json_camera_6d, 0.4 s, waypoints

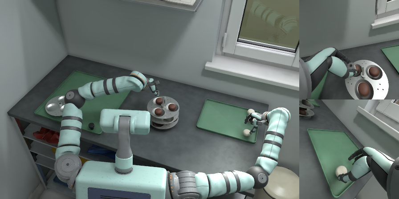R 490 136 1457, -29 73 62, -14 -68 72, 36, tips 13 6 104, 13 73 105, 6 37 62. L 36 -35 1434, 48 64 60, 1 68 -73, 9, tips 14 -23 104, 13 -52 106, 6 -37 56. Base. Camera 1155, 0 -73 -68
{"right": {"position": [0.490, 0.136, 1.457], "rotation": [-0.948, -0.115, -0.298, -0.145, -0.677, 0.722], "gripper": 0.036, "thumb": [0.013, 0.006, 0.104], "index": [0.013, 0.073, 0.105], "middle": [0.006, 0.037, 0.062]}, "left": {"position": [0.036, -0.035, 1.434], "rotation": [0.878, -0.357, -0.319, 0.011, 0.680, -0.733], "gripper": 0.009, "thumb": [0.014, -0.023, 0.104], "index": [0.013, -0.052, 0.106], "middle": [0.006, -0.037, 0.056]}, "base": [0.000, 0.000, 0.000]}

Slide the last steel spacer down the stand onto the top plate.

{"right": {"position": [0.490, 0.136, 1.457], "rotation": [-0.947, -0.115, -0.299, -0.145, -0.677, 0.721], "gripper": 0.037, "thumb": [0.013, 0.006, 0.104], "index": [0.013, 0.073, 0.106], "middle": [0.006, 0.037, 0.062]}, "left": {"position": [0.060, -0.033, 1.435], "rotation": [0.877, -0.359, -0.319, 0.011, 0.680, -0.733], "gripper": 0.000, "thumb": [0.014, -0.028, 0.103], "index": [0.014, -0.046, 0.104], "middle": [0.005, -0.037, 0.056]}, "base": [0.000, 0.000, 0.000]}
